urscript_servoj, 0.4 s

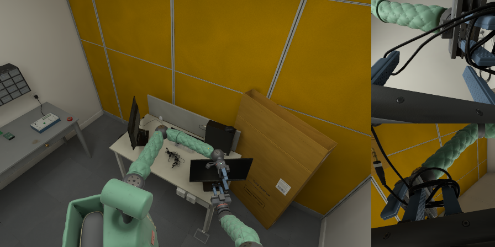R joints 136 12 -146 128 -72 -57 -174, 588 158 596, 9 100 2, -100 9 4, 27. L joints 73 64 -67 121 -14 42 4, 634 132 652, -10 -99 0, 18 -2 -98, 105. Torso joints 828. Camera 199 -455 1793, 20 69 -69, 97 -25 3
servoj([2.3700, 0.2160, -2.5529, 2.2321, -1.2628, -0.9876, -3.0324]) # right
rq_move(193) # right
servoj([1.2673, 1.1197, -1.1662, 2.1042, -0.2461, 0.7394, 0.0747]) # left
rq_move(11) # left
set_torso([0.828])

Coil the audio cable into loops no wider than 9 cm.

servoj([2.3755, 0.2104, -2.5573, 2.2343, -1.2597, -0.9940, -3.0333]) # right
rq_move(192) # right
servoj([1.3170, 1.1293, -1.2967, 2.0931, -0.1788, 0.7313, 0.4399]) # left
